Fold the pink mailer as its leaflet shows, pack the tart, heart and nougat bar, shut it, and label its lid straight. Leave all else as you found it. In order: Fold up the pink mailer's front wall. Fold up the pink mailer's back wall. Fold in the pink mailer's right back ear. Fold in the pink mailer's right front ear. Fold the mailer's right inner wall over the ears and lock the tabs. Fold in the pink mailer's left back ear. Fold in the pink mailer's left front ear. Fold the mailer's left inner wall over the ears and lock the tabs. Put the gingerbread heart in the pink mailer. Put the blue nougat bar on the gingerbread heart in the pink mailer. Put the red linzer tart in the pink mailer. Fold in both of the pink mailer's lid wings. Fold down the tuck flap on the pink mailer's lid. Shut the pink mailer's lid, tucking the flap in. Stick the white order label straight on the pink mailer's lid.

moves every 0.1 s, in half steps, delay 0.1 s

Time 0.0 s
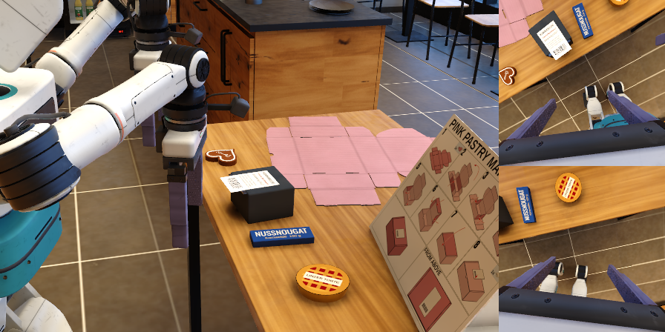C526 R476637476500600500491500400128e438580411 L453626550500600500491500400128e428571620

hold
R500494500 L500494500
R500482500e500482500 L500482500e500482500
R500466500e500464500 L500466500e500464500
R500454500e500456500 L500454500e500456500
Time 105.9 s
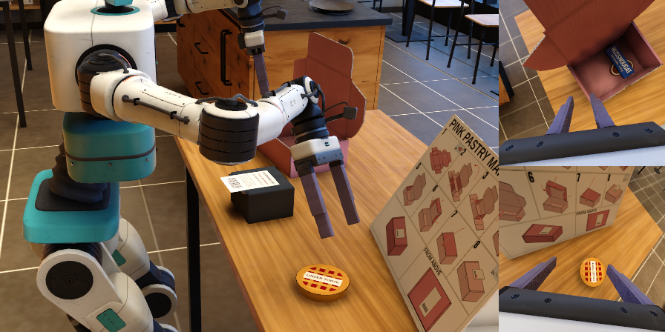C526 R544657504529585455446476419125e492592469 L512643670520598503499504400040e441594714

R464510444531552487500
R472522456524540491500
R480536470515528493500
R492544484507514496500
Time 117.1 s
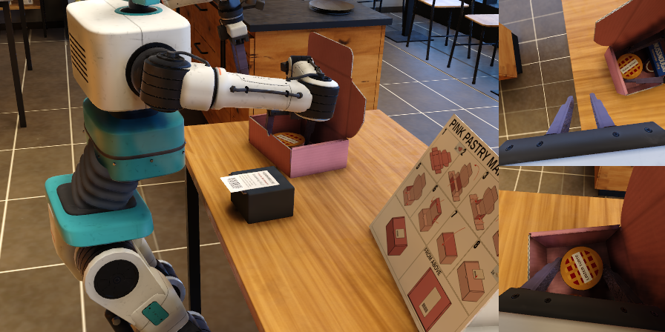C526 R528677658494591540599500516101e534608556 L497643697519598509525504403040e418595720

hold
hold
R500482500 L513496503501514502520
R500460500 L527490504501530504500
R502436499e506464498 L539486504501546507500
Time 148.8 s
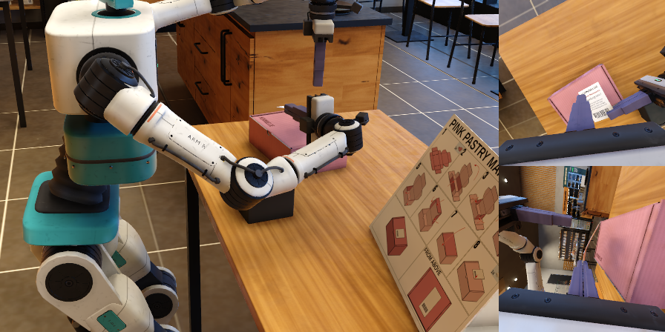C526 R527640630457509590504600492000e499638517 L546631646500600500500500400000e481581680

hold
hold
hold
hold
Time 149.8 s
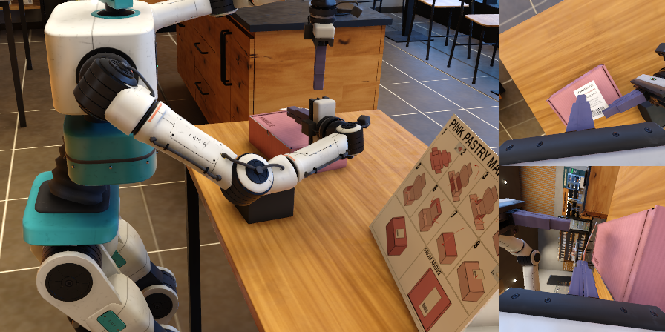C526 R528644631458509590504600492000e499639521 L546634646500600500500500400000e481583680

R492540496 L511550504
R492536496 L507536502
R492528496 L503518500
R495520497
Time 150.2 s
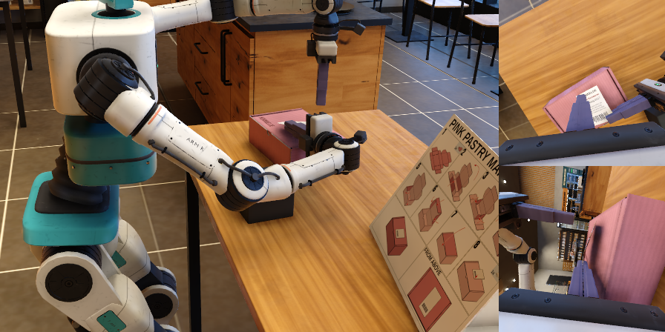C526 R526653631458509590504600492000e497642522 L549645647500600500500500400000e482587680

R499510498
R500502500
hold
R500500500
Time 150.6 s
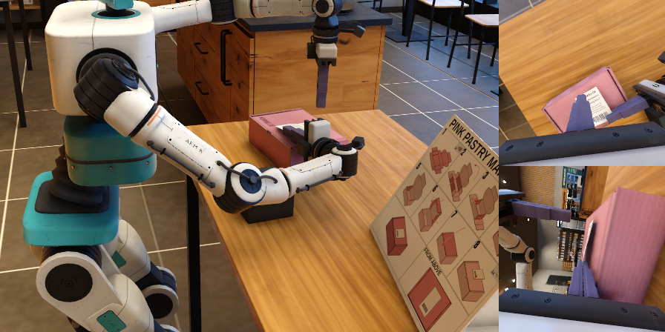C526 R526656630458509590503600492000e496643522 L549646647500600500500500400000e482587680

hold
hold
L492518496
L484536493
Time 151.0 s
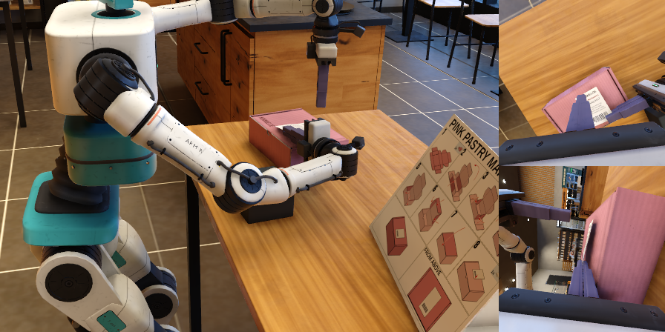C526 R526656630458509590504600492000e496643522 L549646646500600500500500400000e482587680

L478546492
L477546491
L484538493
L493528495
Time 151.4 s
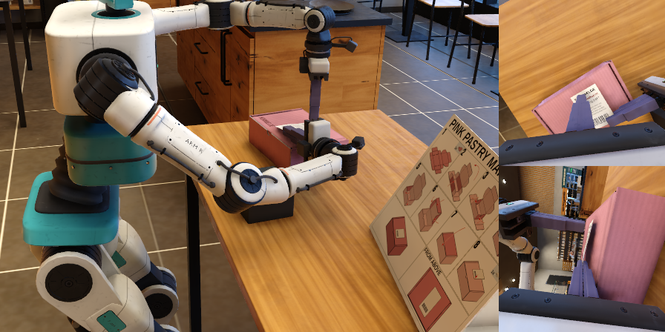C526 R526656630458509590504600492000e496643522 L544656645500600500500500400000e480592683

L496522498
L498518501
L500510500
hold
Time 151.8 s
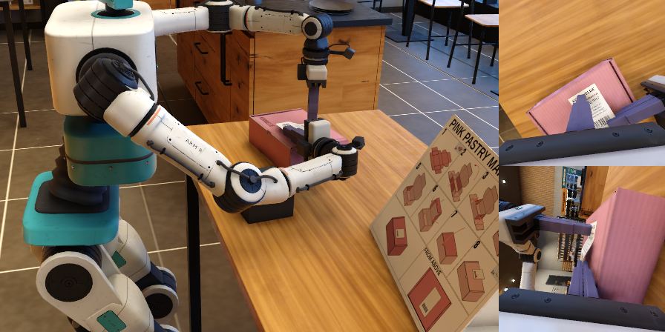C526 R526656630458509590504600492000e496643522 L543659644500600500500500400000e480594684

hold
R500498500500500500512
R500496500
R499496498e503494495
R499496498
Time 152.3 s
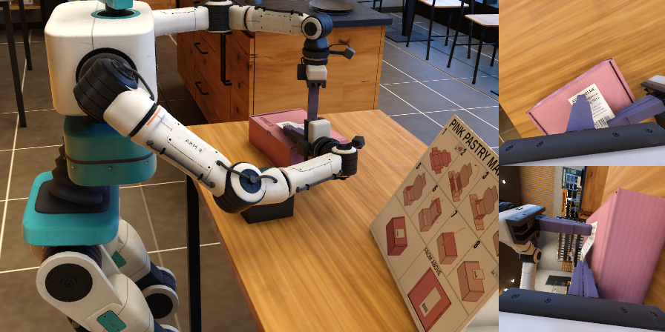C526 R526656630459509591504600492000e496643522 L543659644500600500500500400000e480595684

R499496498
R503500497
R510498481
R518498459
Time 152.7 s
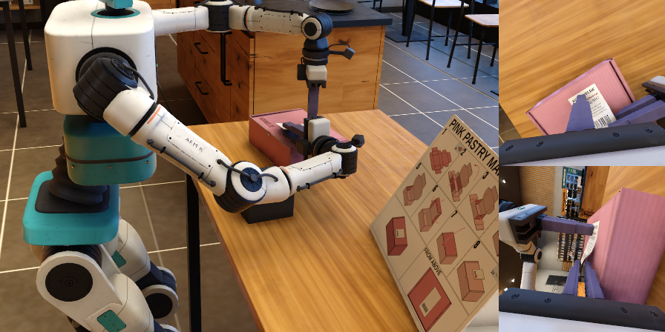C526 R526655630458509590504600492012e496642521 L543659644500600500500500400000e480594684

R521498444
R521494434 L500506500
R516482412 L493494498
R509468394e494488420 L485482494
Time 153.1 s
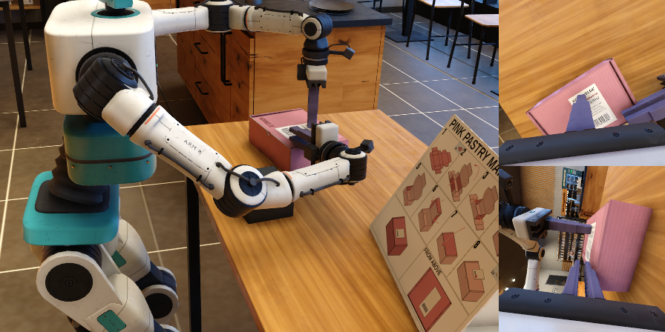C526 R530653616459509591504600492012e496642510 L543659644500600500500500400000e479594684

R507462388 L473480486
R505464392 L462490482
R503474418 L467504485e490498516
R503484446 L480514491e493502511
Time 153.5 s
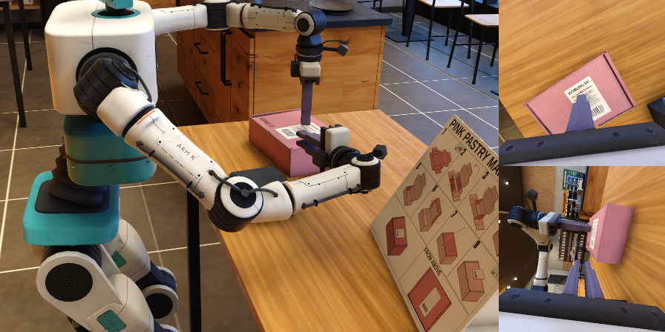C526 R532646594459509591504600492012e494639497 L537656641500600500500500400000e478593687

R503492475 L489520496e497506505
L497518500
L495496497
L486480493
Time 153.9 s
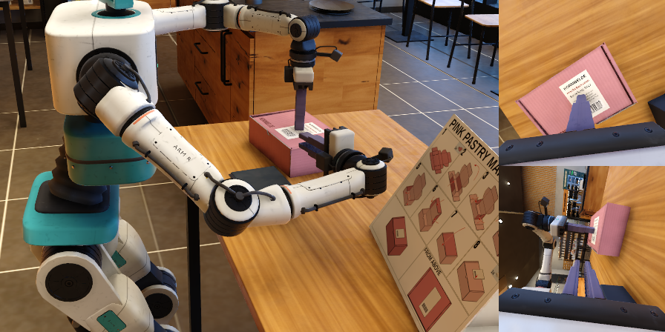C526 R532644587459509591504600492012e493638492 L534660640500600500500500400000e477594688

R500500500 L471480487
L460492483
L467506485
L480514491
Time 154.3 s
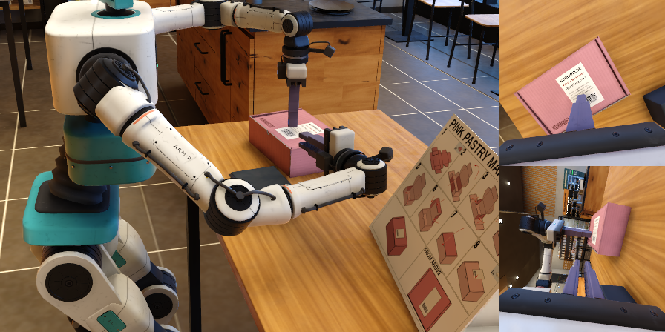C526 R532644587458509590504600492012e493638493 L529656637500600500500500400000e475593690

L491520495
L497520500
L500514500
hold
